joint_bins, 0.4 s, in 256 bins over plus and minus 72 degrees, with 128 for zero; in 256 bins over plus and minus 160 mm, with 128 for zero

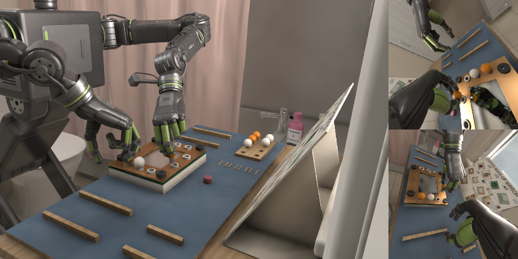R joints 106 65 -110 112 102 -46 -12, 452 -213 138, -1 0 -100, 58 82 -1, 37, tips 15 21 124, 24 73 125, 6 73 125, -10 40 66, -21 39 59. L joints 97 23 -106 102 70 -42 16, 480 -38 100, 21 8 -98, -34 94 0, 14, tips 16 -32 124, 24 -62 126, 6 -61 125, -10 -43 56, -22 -42 51. Torso joints 360. Base. Camera 894 -661 423, -46 82 -34, 87 50 3

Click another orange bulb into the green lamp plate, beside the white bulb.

128 128 128 128 128 128 128 99 128 128 128 128 128 128 128 128 128 128 128 128 128 128 128 128 115 128 128 118 126 139 0 127 131 129 128 127 128 128 126 129 128 128 128 128 128 128 127 128 128 128
